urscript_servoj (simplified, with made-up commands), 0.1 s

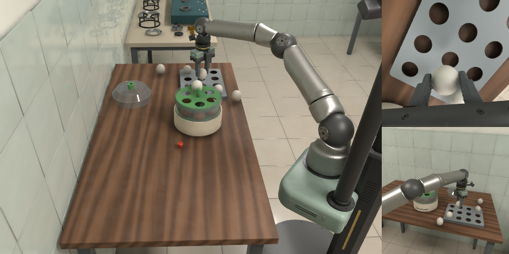R joints 31 58 56 53 -45 86 23, 702 -112 97, 0 0 -100, -23 -97 0, 43. Torso joints 404. Base. Camera -155 1086 872, 49 -64 -60, -79 -61 0
servoj([0.5475, 1.0175, 0.9712, 0.9188, -0.7784, 1.5068, 0.3995])
rq_move(156)
set_torso([0.404])
set_base([0.000, 0.000, 0.0000])

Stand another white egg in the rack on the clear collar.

servoj([0.5333, 0.9499, 1.0050, 0.9721, -0.7541, 1.5389, 0.3328])
rq_move(160)
set_base([0.000, 0.000, 0.0002])
